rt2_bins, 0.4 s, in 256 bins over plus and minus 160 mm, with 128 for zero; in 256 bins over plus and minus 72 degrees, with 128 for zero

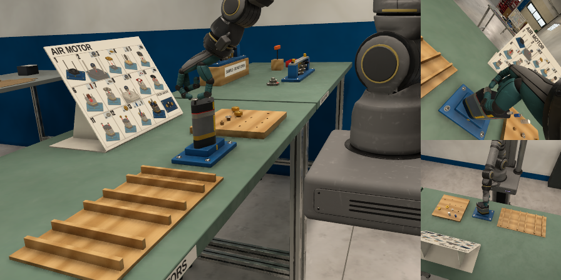R 454 8 133, 1 5 -100, 100 1 1, 6, tips 15 25 90, 15 50 92, 5 38 54. Base. Camera 50 783 306, 41 -86 -29, -91 -42 -5

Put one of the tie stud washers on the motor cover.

0 128 128 121 128 128 128 255 128 128 128 128 128 128 128 128 128 128 128 128
